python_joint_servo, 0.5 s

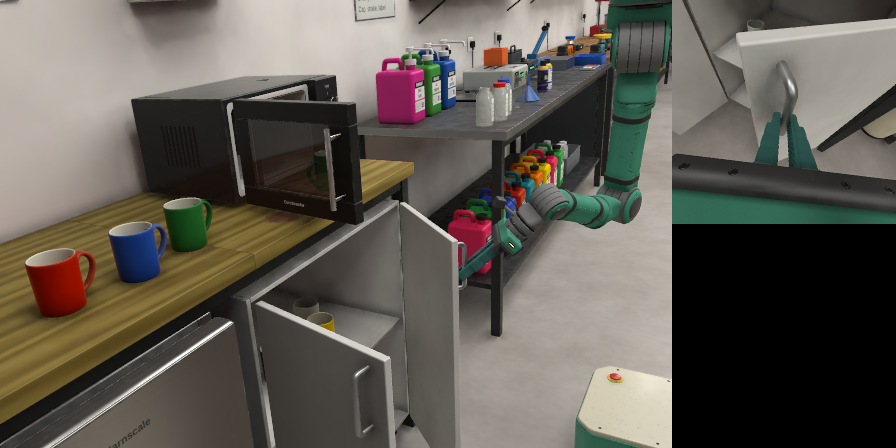R joints -99 -15 28 125 -29 -80 49, 382 357 728, 68 28 -67, 38 -93 0, 12. Camera -128 1673 1380, 53 -78 -33, -84 -53 -8
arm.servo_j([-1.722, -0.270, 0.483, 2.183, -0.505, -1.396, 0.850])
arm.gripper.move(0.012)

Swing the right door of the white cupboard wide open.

arm.servo_j([-1.698, -0.622, 0.310, 2.382, -0.586, -1.358, 1.091])
arm.gripper.move(0.000)
